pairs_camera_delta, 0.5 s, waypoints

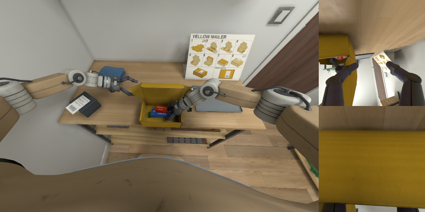R 42 48 661, -55 39 74, -8 85 -52, 35, tips 0 -28 146, 0 23 145. L -141 -115 647, 85 6 52, -18 -89 41, 67, tips 0 43 146, 0 -41 146. Base. Head 5 57. Camera 601, 0 -54 -84

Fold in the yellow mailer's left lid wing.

R: position x=+0 y=+8 z=+4 rotation rx=-1.1 ry=+0.3 rz=-0.4 grip=+6 thumb thumb_x=+0 thumb_y=-2 thumb_z=+1 index index_x=+0 index_y=+9 index_z=+2 | L: position x=+8 y=+36 z=-22 rotation rx=-0.8 ry=-0.4 rz=+0.0 grip=-20 thumb thumb_x=+0 thumb_y=-10 thumb_z=+0 index index_x=+0 index_y=+12 index_z=+0 | base forward=+0 left=+0 turn_left=+0.0
